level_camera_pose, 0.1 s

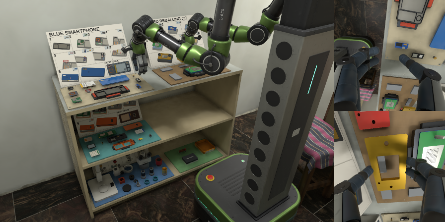R 127 532 1522, 0 100 0, 48 0 -88, 61, tips 0 -40 145, 12 39 147, -12 38 146. L -139 481 1195, 0 100 -1, -52 1 85, 39, tips 0 28 145, 12 -28 147, -12 -28 146. Base. Camera 1365, 0 52 86, 100 0 0
R532633631500600500548500412061t500500500i500500500m500500500 L465620549500600499448501585039t500500500i500500500m500500500 B500500500

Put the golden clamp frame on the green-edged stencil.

R539633615501600499548499412046t500511499i500491499m500490499
